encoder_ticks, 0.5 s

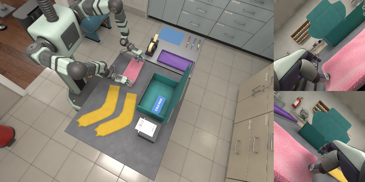R joints 104 12 45 110 41 70 5, 560 -58 27, 54 14 -83, 84 -8 53, 27, tips 13 12 104, 12 67 106, 6 37 62, -8 34 55. L joints 115 3 -11 111 -47 59 -31, 571 173 28, 51 -22 -83, -84 6 -53, 28, tips 13 -11 104, 12 -68 106, 5 -37 62, -8 -34 55. Torso joints 712. Base. Camera 748 -533 929, -11 43 -89, 94 35 5
3234,2184,2557,3300,2517,2842,2104,27,13,12,104,12,67,106,6,37,62,-8,34,55,3360,2081,1922,3313,1518,2719,1694,28,13,-11,104,12,-68,106,5,-37,62,-8,-34,55,712,0,0,2048

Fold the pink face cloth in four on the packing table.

3243,2263,2717,3362,2704,2686,2148,29,12,9,105,12,64,106,6,37,62,-8,33,55,3503,2073,1948,3406,1699,2562,1840,28,12,-7,105,12,-65,106,4,-37,62,-8,-33,55,714,0,0,2048
